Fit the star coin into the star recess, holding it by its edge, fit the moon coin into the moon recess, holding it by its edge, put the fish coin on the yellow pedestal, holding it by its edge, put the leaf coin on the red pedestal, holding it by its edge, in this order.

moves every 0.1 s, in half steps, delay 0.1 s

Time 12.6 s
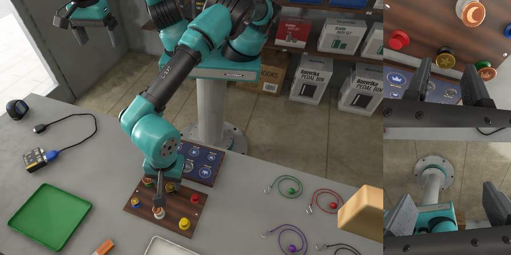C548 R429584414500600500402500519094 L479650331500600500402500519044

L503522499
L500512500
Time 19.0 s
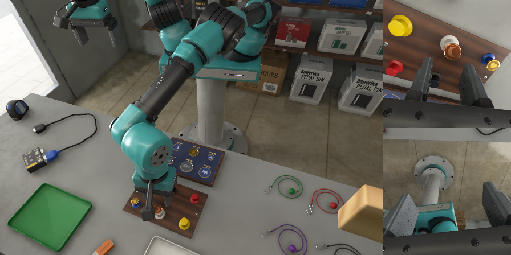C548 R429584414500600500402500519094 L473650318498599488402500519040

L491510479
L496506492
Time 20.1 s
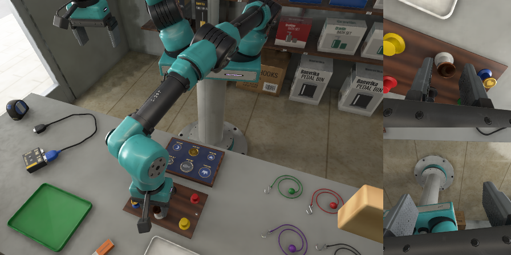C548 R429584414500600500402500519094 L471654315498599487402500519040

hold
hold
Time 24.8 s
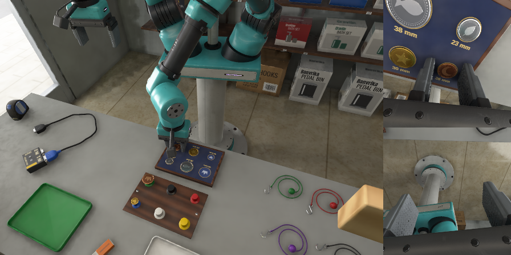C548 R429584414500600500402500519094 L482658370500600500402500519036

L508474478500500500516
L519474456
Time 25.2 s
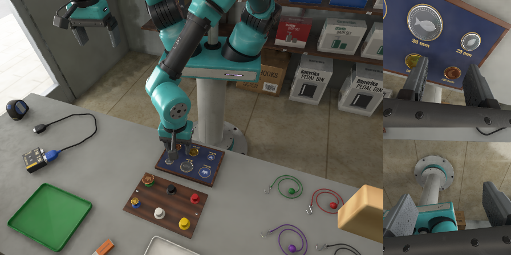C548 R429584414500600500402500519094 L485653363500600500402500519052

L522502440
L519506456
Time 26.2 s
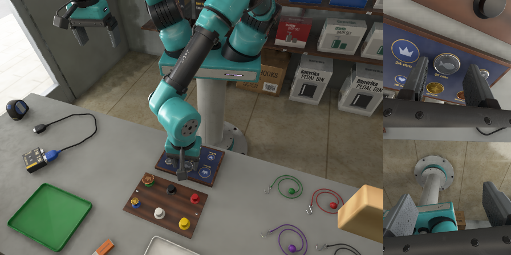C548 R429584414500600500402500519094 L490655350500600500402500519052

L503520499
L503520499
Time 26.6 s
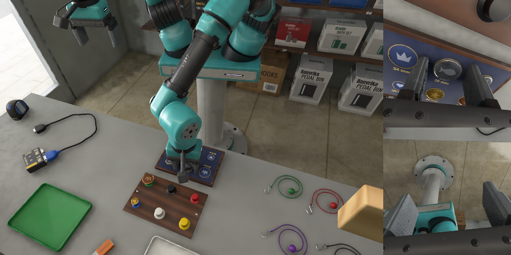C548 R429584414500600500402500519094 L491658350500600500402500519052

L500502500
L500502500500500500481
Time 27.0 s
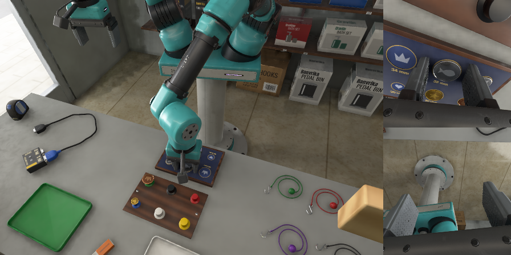C548 R429584414500600500402500519094 L490658350500600500402500519045

hold
hold
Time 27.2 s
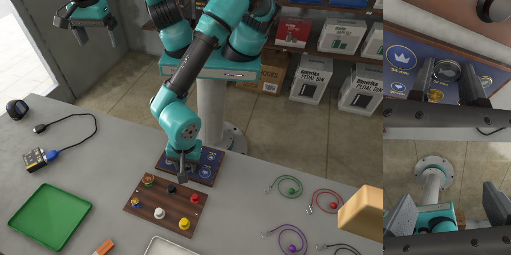C548 R429584414500600500402500519094 L490658350500600500402500519037

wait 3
L501482496
L500462487498500499500
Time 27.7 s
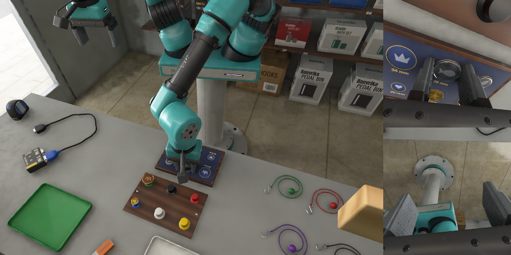C548 R429584414500600500402500519094 L490658350500600500402500519037

L498452461496500500500
L497456435493500502500
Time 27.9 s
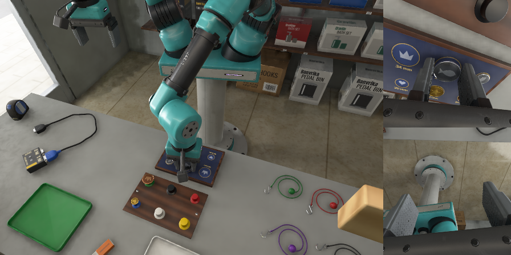C548 R429584414500600500402500519094 L491654349500600499402500519037

L496474415493500502500
L496490402493500502500
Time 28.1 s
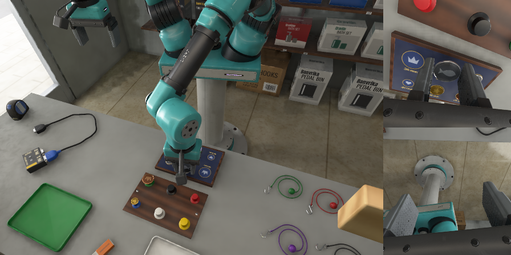C548 R429584414500600500402500519094 L490649342499600497402500519037

L496502398493500502500
L495500400491500501500
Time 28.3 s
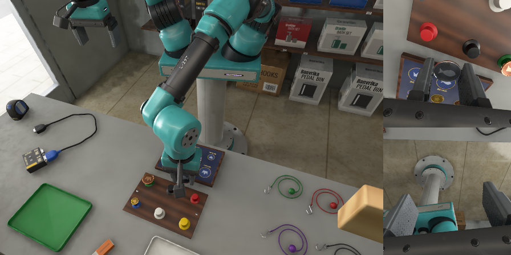C548 R429584414500600500402500519094 L490648331499600495402500519037

L496504413493500502500
L498504426493500502500
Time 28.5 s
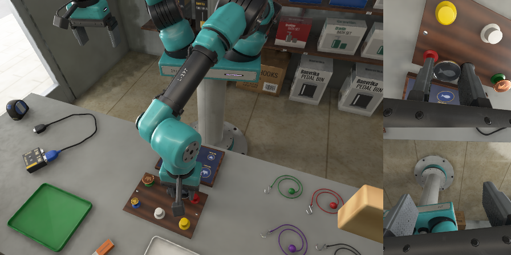C548 R429584414500600500402500519094 L490648320499600492402500519037

L498506444
L498510461496500500500
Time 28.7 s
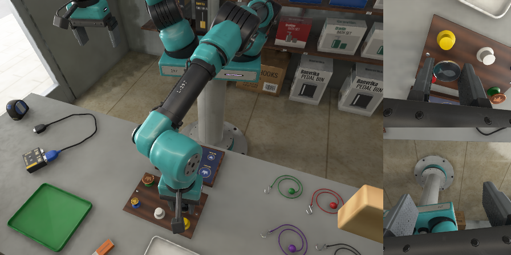C548 R429584414500600500402500519094 L490648312498599490402500519037

L500508478
hold
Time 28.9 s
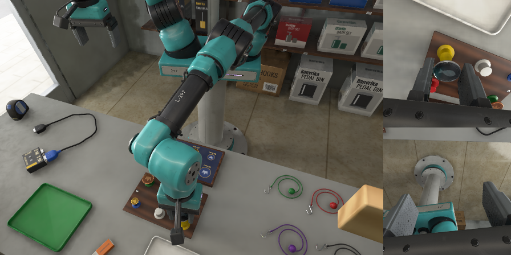C548 R429584414500600500402500519094 L489649307498599489402500519037

hold
hold
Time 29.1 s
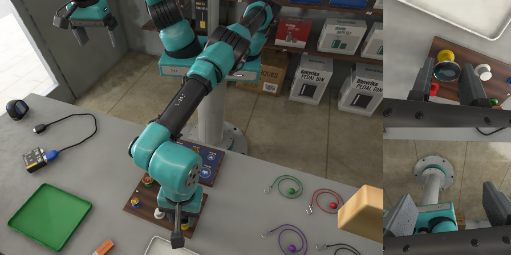C548 R429584414500600500402500519094 L490650306498599488402500519037

L501516498
L501530498
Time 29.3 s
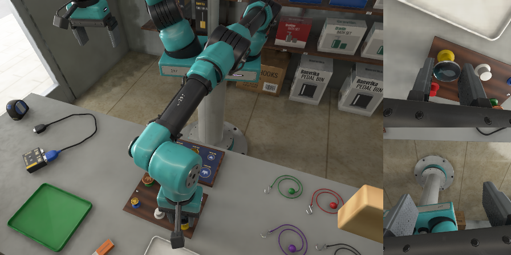C548 R429584414500600500402500519094 L490650306498599488402500519037

L501526498
L500512500
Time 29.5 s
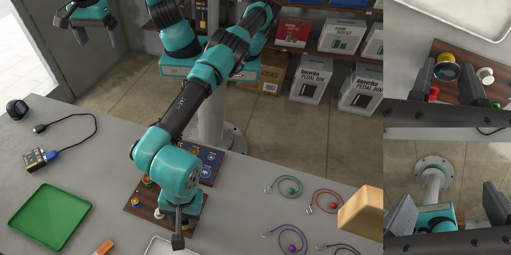C548 R429584414500600500402500519094 L490653306498599488402500519037

hold
L500502500500500500511
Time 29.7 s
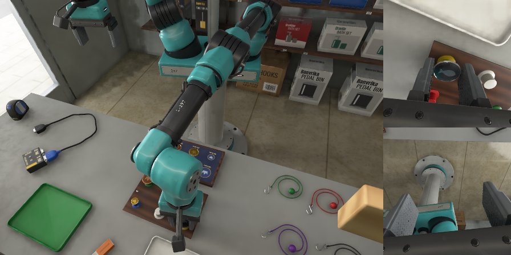C548 R429584414500600500402500519094 L490654306498599488402500519037

hold
hold
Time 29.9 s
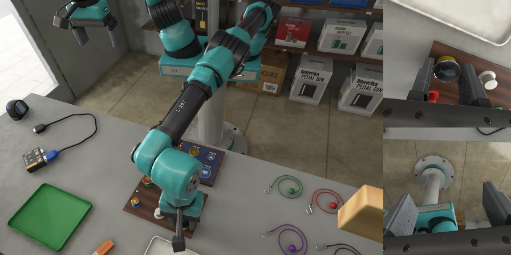C548 R429584414500600500402500519094 L490655306498599488402500519042

hold
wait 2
L498486510
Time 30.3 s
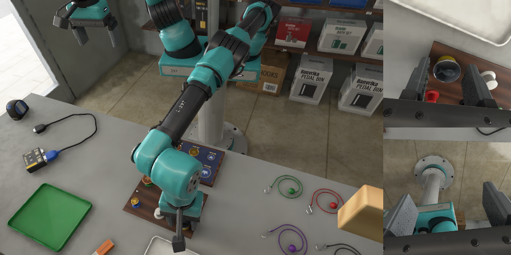C548 R429584414500600500402500519094 L490655306498599488402500519048

L494472521503500499489
L489470541504500500500
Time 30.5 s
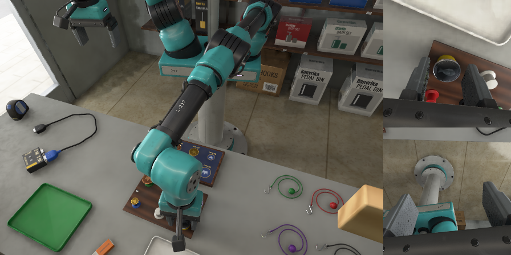C548 R429584414500600500402500519094 L490654307498599488402500519048

L486486561504500500500
L485488575504500500500
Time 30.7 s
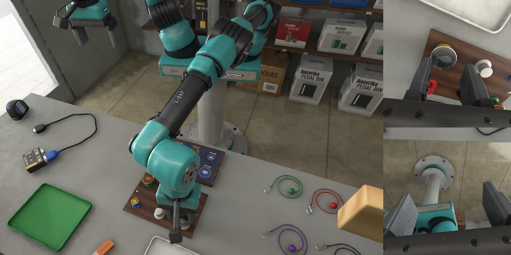C548 R429584414500600500402500519094 L488651311498599490402500519038

L478496586507500498500
L477498590507500498500
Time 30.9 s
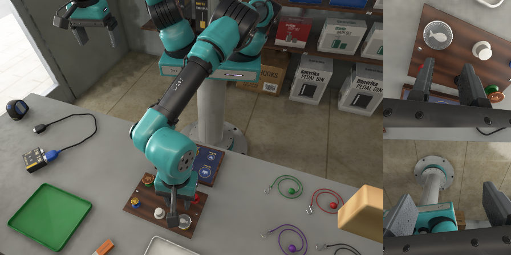C548 R429584414500600500402500519094 L486650320498600491402500519037

L476500593507500498500
L479500590507500498500
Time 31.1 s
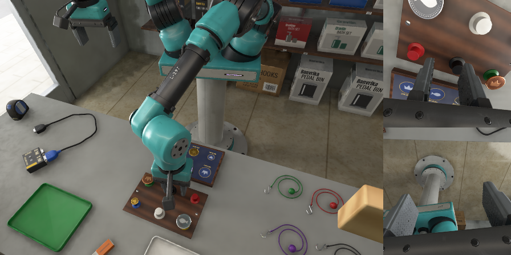C548 R429584414500600500402500519094 L483649330499600494402500519037

L478502592507500498500
L480506582
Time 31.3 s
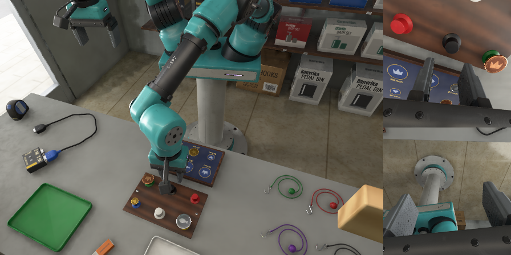C548 R429584414500600500402500519094 L481649340499600496402500519037

L483514568504500500500
L489522547504500500500
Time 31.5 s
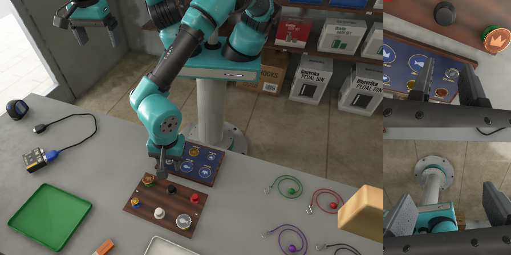C548 R429584414500600500402500519094 L478650349500600497402500519037

L493522525504500500500
L498518510
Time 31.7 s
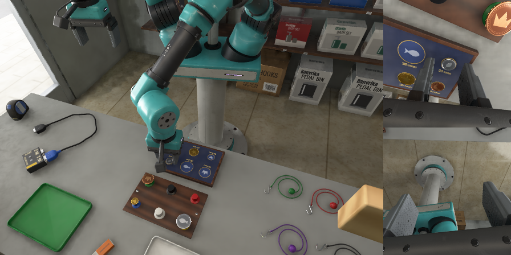C548 R429584414500600500402500519094 L477652355500600499402500519037

hold
hold
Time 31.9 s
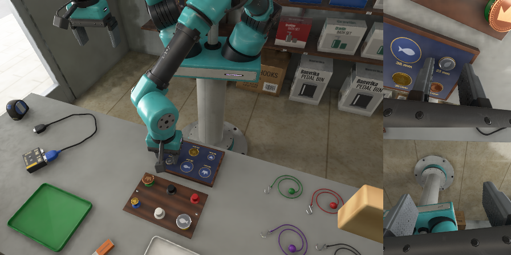C548 R429584414500600500402500519094 L477654356500600500402500519037

hold
hold
L501510498
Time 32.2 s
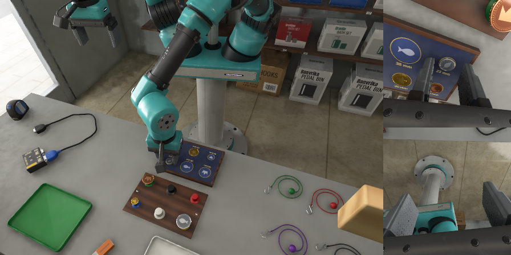C548 R429584414500600500402500519094 L477655356500600500402500519037

L501520498
L500520500
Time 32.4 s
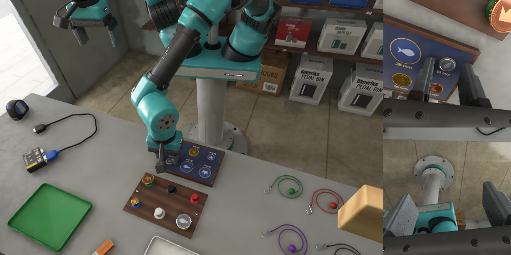C548 R429584414500600500402500519094 L477655356500600500402500519037

L498512499
hold
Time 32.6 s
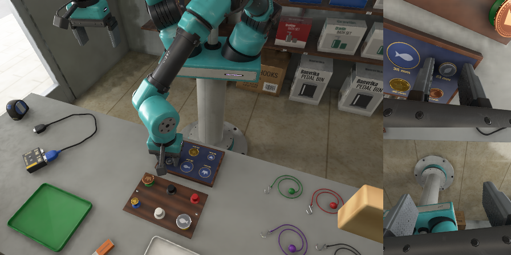C548 R429584414500600500402500519094 L477658356500600500402500519037

hold
L500500500500500500481
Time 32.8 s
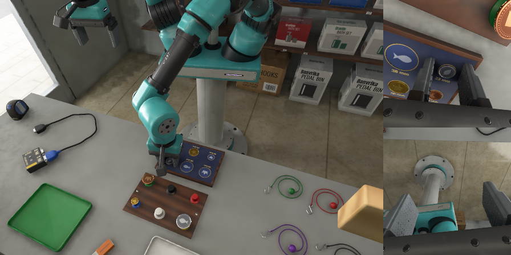C548 R429584414500600500402500519094 L477658356500600500402500519037

hold
hold
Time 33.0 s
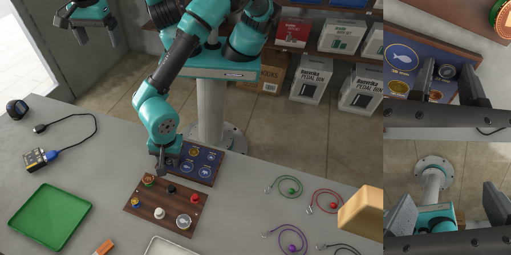C548 R429584414500600500402500519094 L476658356500600500402500519033

hold
hold
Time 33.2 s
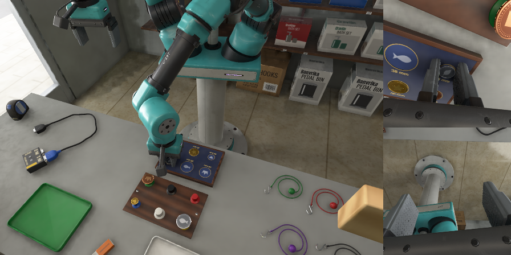C548 R429584414500600500402500519094 L477658356500600500402500519022

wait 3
L503484499
L505466491
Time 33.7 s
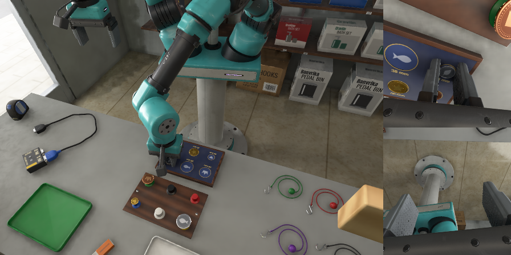C548 R429584414500600500402500519094 L477658356500600500402500519022

L514456473
L528458455
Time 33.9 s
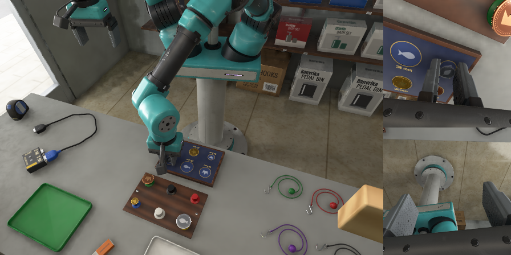C548 R429584414500600500402500519094 L477654355500600500402500519022

L538472437
L544488427
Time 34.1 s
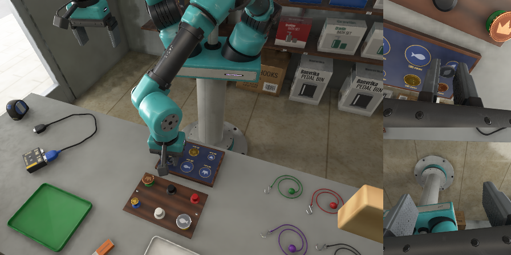C548 R429584414500600500402500519094 L480650350500600500402500519022

L548498422
L546500423
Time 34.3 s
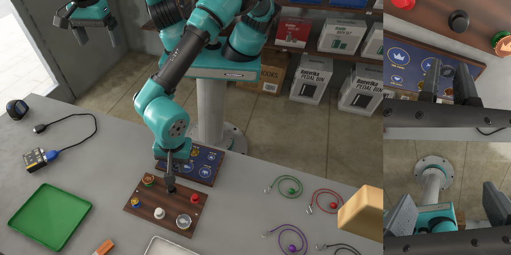C548 R429584414500600500402500519094 L485648342500600501402500519022

L540504432
L534504442
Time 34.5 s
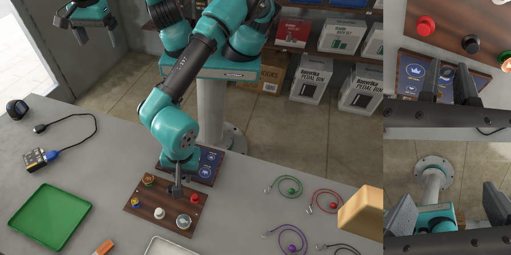C548 R429584414500600500402500519094 L490648334500600501402500519022

L526506460
L515508476
